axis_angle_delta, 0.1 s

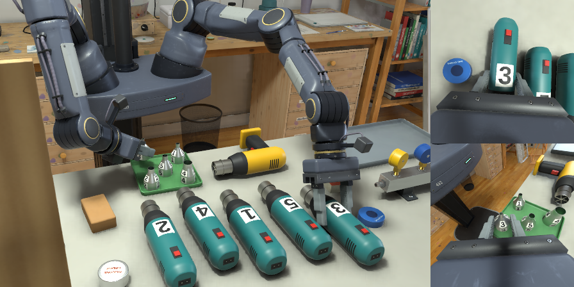R 386 -117 51, -35 75 -56, 91 42 0, 35. L 787 129 29, 48 -18 -86, -13 -98 14, 55. Camera 1245 -460 574, -74 47 -48, 52 85 4

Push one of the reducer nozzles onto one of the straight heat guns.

right position: 1.5 1.3 3.5; rotation: -0.31 -0.88 0.37 5.6; gripper: 2.0
left position: -0.1 0.0 -0.2; rotation: 0.50 -0.83 -0.24 0.1; gripper: 4.0
